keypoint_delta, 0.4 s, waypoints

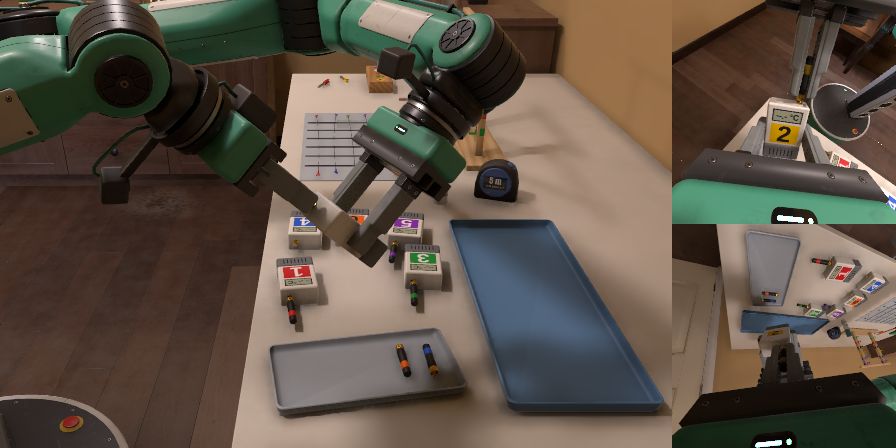R -35 273 585, 61 71 35, -49 -2 87, 9. L 12 314 597, -62 71 -33, -48 -1 88, 49. Camera 506, 0 46 89, 100 0 0

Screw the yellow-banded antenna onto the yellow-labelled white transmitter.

R501499500506501487493500511 L500500501505500491496500507
